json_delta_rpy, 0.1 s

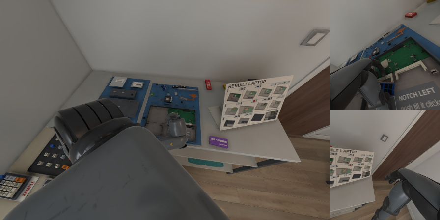R 579 -243 430, 0 0 -100, 100 0 0, 96, tips 17 -13 122, 29 106 123, 6 107 125, -18 107 121. L 368 261 22, 0 1 -100, -57 -82 -1, 27, tips 14 -14 110, 26 -72 109, 6 -44 68, -13 -40 60. Base. Head 48 55. Camera 96 52 662, 39 43 -81, 74 -68 0

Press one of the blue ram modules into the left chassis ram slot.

{"left": {"position": {"x": 0.8, "y": 0.1, "z": 0.1}, "grip": 0.10}}
